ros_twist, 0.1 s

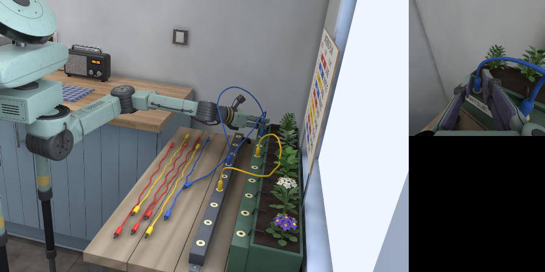R 901 352 113, 83 51 -23, 53 -85 0, 21. Base. Camera 849 -1046 628, -11 91 -40, 98 16 10

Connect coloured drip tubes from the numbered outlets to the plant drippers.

twist: {linear: {x: -0.068, y: -0.043, z: 0.053}, angular: {x: 0.00, y: 0.00, z: 0.00}}
gripper: {position: 0.021}
cmd_vel: {linear: {x: 0.000, y: 0.000}, angular: {z: 0.00}}
